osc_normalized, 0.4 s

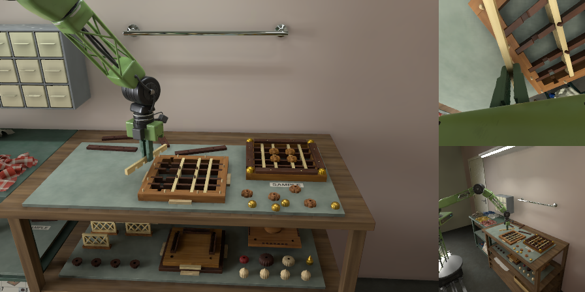R 1020 -66 66, -3 -3 -100, 27 -96 2, 8. Base. Camera 352 -943 625, 69 59 -42, 64 -76 -1

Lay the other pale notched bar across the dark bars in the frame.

[0.093, -0.295, -0.020, 0.002, 0.033, 0.433, 1.00, 0.000, 0.000, 0.000]
